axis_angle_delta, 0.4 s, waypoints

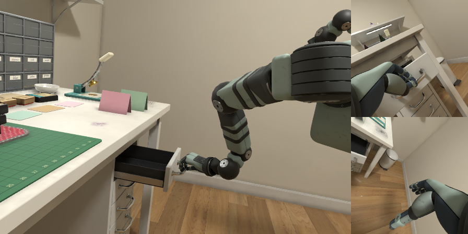R 438 -271 929, 0 0 -100, 100 0 0, 81, tips 13 -10 103, 18 89 104, 3 90 105, -11 90 102. L 554 90 560, 65 -6 -76, -71 -41 -58, 0, tips 16 -37 102, 17 -47 105, 0 -48 106, -11 -46 103. Camera -183 707 954, 79 -57 -21, -56 -82 12

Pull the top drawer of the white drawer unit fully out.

right position: 0.0 0.0 0.0; rotation: -0.80 -0.43 -0.43 0.1
left position: -3.8 -4.1 -0.4; rotation: -0.91 0.40 -0.10 0.5; thumb: 0.3 -3.2 -2.2; index: 0.0 2.2 -1.2; middle: 0.4 1.5 -0.8; ring: 0.1 0.8 -0.4
